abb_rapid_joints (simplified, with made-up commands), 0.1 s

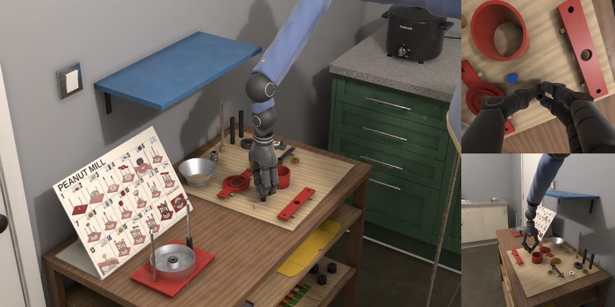R joints 83 51 -123 101 -53 -12 19, 654 -383 851, 1 0 -100, -49 87 0, 7, tips 0 -15 177, 15 14 179, -15 14 178. Torso joints 926. Base. Camera 677 1563 2129, 4 -86 -51, -100 -3 -1
MoveAbsJ [83.3,51.1,-122.6,101.5,-53.3,-11.8,18.8], v10, fine, tool0;
g_MoveTo 6.6;
Set_thumb [0.0,-14.9,177.3];
Set_index [15.2,14.0,178.8];
Set_middle [-15.2,14.5,178.1];
Set_torso [925.8];
Set_base [0.0,0.0,0.0];

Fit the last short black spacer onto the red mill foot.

MoveAbsJ [83.2,51.1,-122.6,101.4,-53.3,-11.8,18.8], v10, fine, tool0;
g_MoveTo 5.4;
Set_thumb [0.0,-16.5,176.8];
Set_index [15.2,14.5,177.4];
Set_middle [-15.2,9.5,178.1];
